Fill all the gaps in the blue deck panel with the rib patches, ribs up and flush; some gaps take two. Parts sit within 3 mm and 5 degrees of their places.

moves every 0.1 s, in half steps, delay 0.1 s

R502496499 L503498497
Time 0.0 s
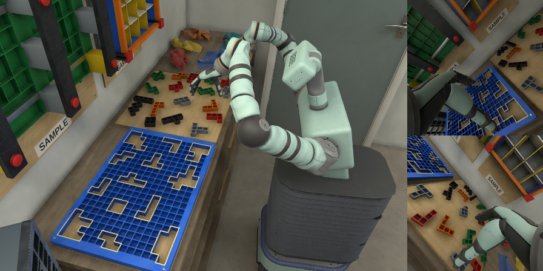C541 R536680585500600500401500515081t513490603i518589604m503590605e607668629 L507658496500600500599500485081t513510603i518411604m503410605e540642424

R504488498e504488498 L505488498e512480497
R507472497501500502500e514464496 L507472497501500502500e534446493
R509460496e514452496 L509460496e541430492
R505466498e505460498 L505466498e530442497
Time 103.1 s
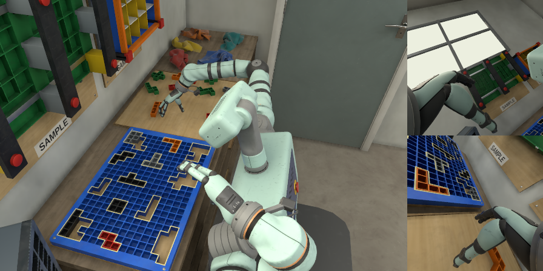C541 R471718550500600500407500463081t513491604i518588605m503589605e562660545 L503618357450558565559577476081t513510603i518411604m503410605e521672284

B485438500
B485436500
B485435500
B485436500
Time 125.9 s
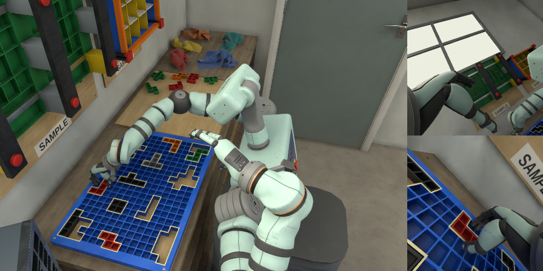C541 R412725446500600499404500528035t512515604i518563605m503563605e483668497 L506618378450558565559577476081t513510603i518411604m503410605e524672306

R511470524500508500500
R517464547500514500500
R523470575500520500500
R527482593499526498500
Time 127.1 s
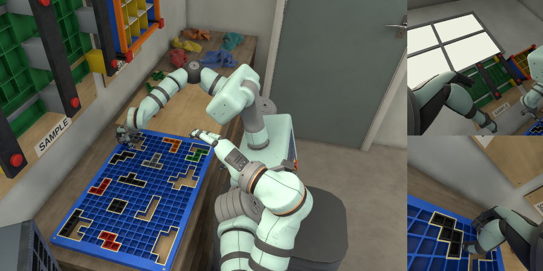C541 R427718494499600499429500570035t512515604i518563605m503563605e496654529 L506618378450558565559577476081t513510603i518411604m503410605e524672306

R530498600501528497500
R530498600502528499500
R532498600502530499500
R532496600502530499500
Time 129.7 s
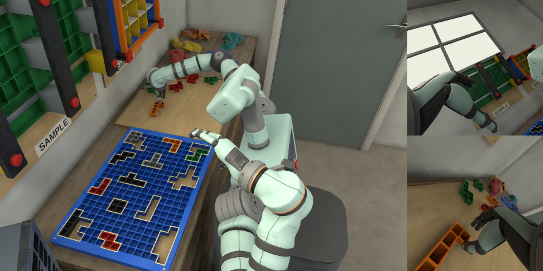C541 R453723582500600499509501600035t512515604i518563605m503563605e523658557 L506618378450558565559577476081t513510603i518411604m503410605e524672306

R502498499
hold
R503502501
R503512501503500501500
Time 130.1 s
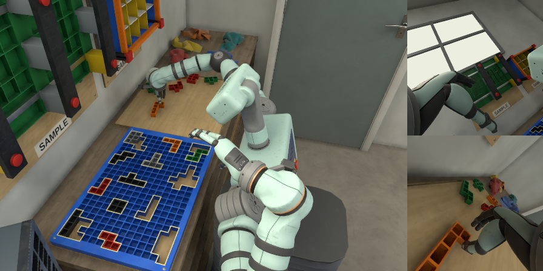C541 R453724582500600499510501600035t512515604i518563605m503563605e523658557 L506618378450558565559577476081t513510603i518411604m503410605e524672306

R500518500
R500520500
R502518499t500505500i500495500m500496500
R502512499
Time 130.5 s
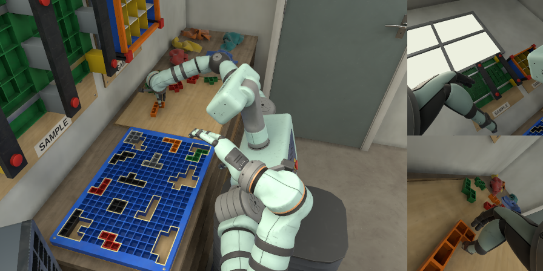C541 R452728582500600501510499600035t512515604i518563605m503563605e522660557 L506618378450558565559577476081t513510603i518411604m503410605e524672306

R502504499t500505500i500495500m500496500
Rt500504500i500495500m500496500
Rt500504500i500496500m500496500
Rt500504500i500495500m500496500
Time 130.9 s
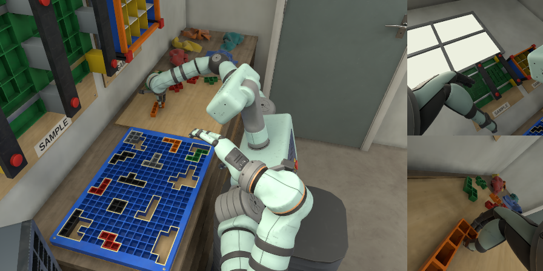C541 R452729582500600501510499600024t513521604i518557605m503558605e521661557 L506618378450558565559577476081t513510603i518411604m503410605e524672306

R503498501t500499500i500501500m500496500
Rt500502499i500498499m501500500
Rt501509497i500494498m500499499
Rt501516496i500490498m500497499
Rt501517495i500490497m500495498
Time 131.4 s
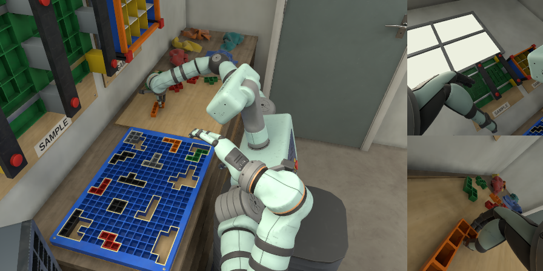C541 R452729582500600501510499600021t513522604i518555605m504556605e522661557 L506618378450558565559577476081t513510603i518411604m503410605e524672306

R502492499t501515496i499490497
R502484499t502515496i499489497
R502472499
R502458499
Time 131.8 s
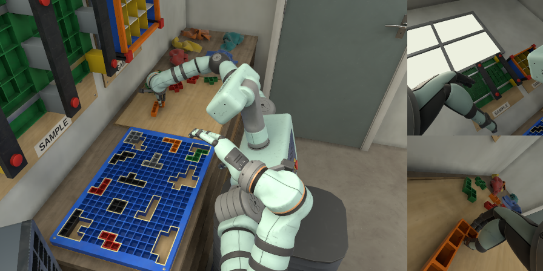C541 R452728582500600501510499600020t512523604i518555605m504556605e522660557 L506618378450558565559577476081t513510603i518411604m503410605e524672306

R502454490500496500500
R503462472500486500500
R503472454500476500500
R502480437500468500500
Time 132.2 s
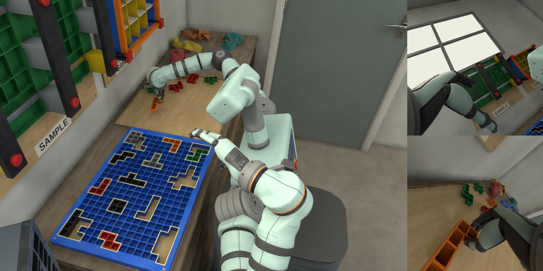C541 R452719576500600501499499600020t513523604i518555605m504556605e526656558 L506618378450558565559577476081t513510603i518411604m503410605e524672306

R503488428498464501500
R502494427498464501500
R502496427499464498500
R501496425499462498500
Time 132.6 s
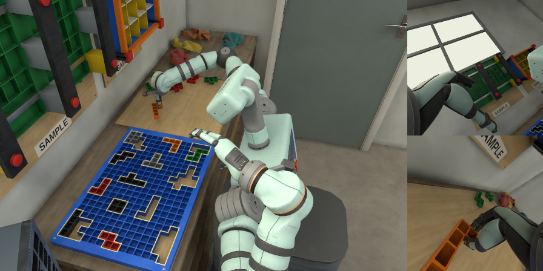C541 R452718560500600501472499596020t513523604i518555605m504556605e529654558 L506618378450558565559577476081t513510603i518411604m503410605e524672306

R503496424498462501500e501492497
R504496426498462501500
R504496426499462498500
R502498427499462498500
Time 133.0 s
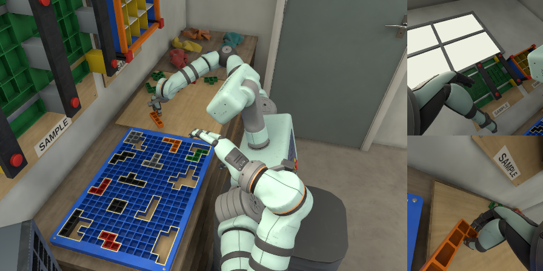C541 R452717545500600501448499585020t513523604i518555605m504556605e529653558 L506618378450558565559577476081t513510603i518411604m503410605e524672306

R502498427498462501500
R502498427498464501500
R502496427498464501500
R502496427498462501500
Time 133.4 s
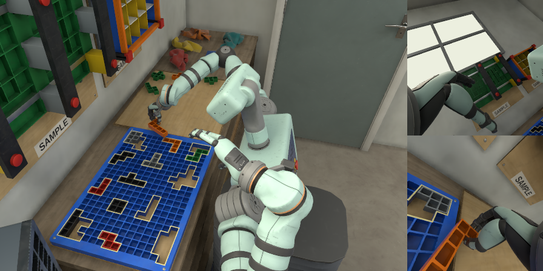C541 R452718529500600501426499567020t513523604i518555605m504556605e527653557 L506618378450558565559577476081t513510603i518411604m503410605e524672306

R504496428499462498500
R504498428499462498500e479498488
R502498427498462501500e475500485
R502496427498462501500e475500485
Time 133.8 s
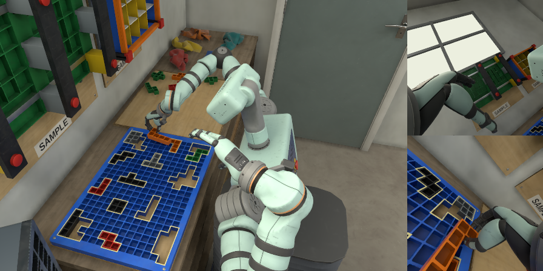C541 R452718512500600501410500543020t513523604i518555605m504556605e524653555 L506618378450558565559577476081t513510603i518411604m503410605e524672306

R502496427498462501500
R502496427498462501500
R504498426500464500500
R504498426500464500500
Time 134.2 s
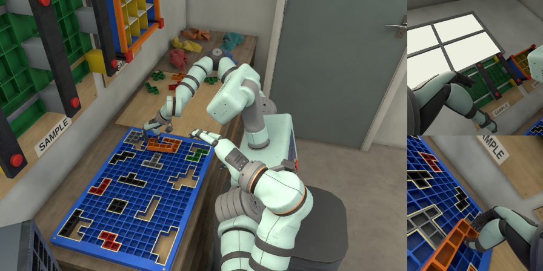C541 R452717496500600500401500515020t513523604i518555605m504556605e518653552 L506618378450558565559577476081t513510603i518411604m503410605e524672306

R502496427498462501500
R503496428497462499500
R503496428499462498500
R502496427498462501500
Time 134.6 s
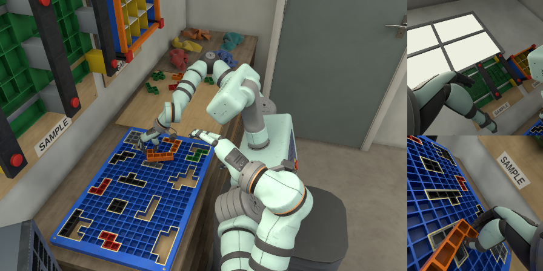C541 R452717479500600500401500486020t513523604i518555605m504556605e511654547 L506618378450558565559577476081t513510603i518411604m503410605e524672306

R502498427498462501500
R503496428498462501500
R504496428498462501500e468504464
R504496428498462501500e467508462
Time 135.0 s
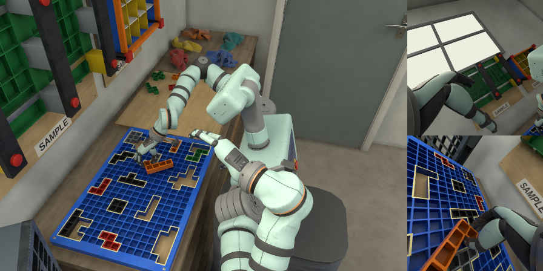C541 R452717463500600500409500458020t513523604i518555605m504556605e503656540 L506618378450558565559577476081t513510603i518411604m503410605e524672306

R502496427498462501500e466516459
R502496427498464501500
R504498428500464500500
R504498428500462500500
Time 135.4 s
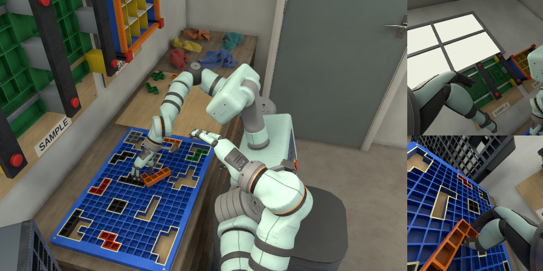C541 R452717446500600500425500434020t513523604i518555605m504556605e496658531 L506618378450558565559577476081t513510603i518411604m503410605e524672306

R503496428498462501500
R501496429498462501500
R503496428498462501500
R504496428498462501500
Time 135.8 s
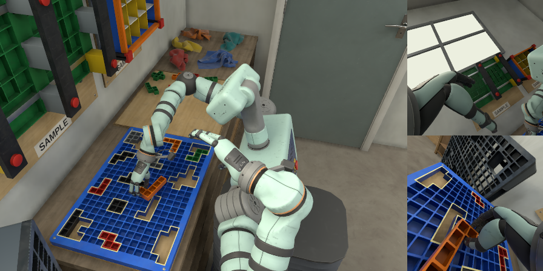C541 R451717430500600500447500415020t513523604i518555605m504556605e489662520 L506618378450558565559577476081t513510603i518411604m503410605e524672306

R503502435498466501500
R502510446498472501500
R503512463498480501500
R503508479499488503500
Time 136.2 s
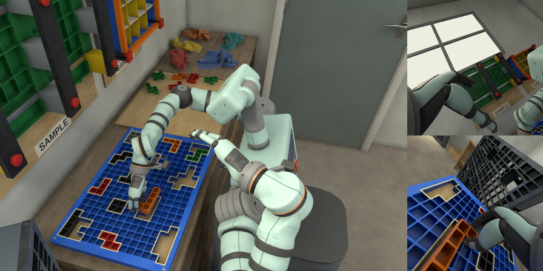C541 R451719416501600500469500405020t513523604i518555605m504556605e484669508 L506618378450558565559577476081t513510603i518411604m503410605e524672306

R502502490
hold
R503498501500500500500
hold
hold
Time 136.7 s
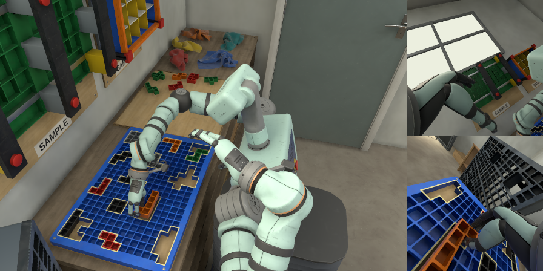C541 R451720414500600500473500404020t513523604i518555605m504556605e484672504 L506618378450558565559577476081t513510603i518411604m503410605e524672306

hold
hold
R503496503
R504496505
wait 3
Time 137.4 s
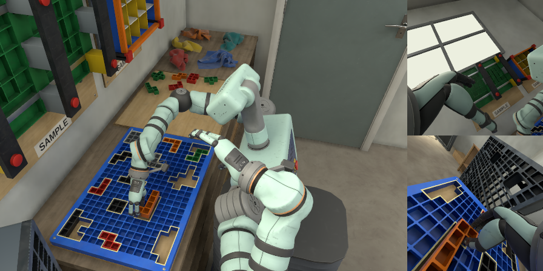C541 R452720414500600500473499404020t513523604i518555605m504556605e484672505 L506618378450558565559577476081t513510603i518411604m503410605e524672306

R501500502497502493500
R500504504494502487500
R502506504
R503506501
